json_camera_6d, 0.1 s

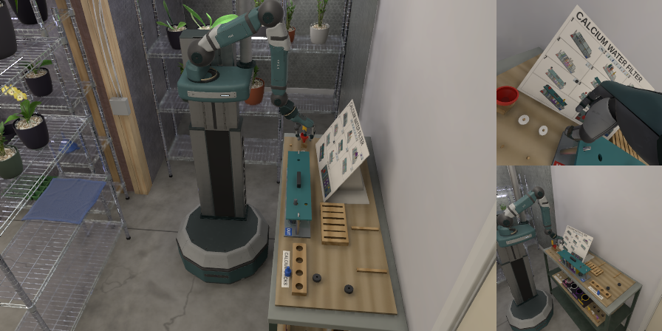R 258 -125 1845, 6 78 63, 97 11 -22, 21, tips 15 22 125, 16 71 125, 6 43 75. Base. Camera 1236, -3 -77 -63
{"arm": {"position": [0.258, -0.125, 1.845], "rotation": [0.237, -0.620, 0.748, 0.970, 0.106, -0.219], "gripper": 0.021, "thumb": [0.015, 0.022, 0.125], "index": [0.016, 0.071, 0.125], "middle": [0.006, 0.043, 0.075]}, "base": [0.000, 0.000, 0.000]}

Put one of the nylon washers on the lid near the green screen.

{"arm": {"position": [0.259, -0.115, 1.853], "rotation": [0.237, -0.619, 0.749, 0.970, 0.107, -0.219], "gripper": 0.020, "thumb": [0.015, 0.022, 0.125], "index": [0.016, 0.072, 0.125], "middle": [0.006, 0.043, 0.075]}, "base": [0.000, 0.000, 0.000]}
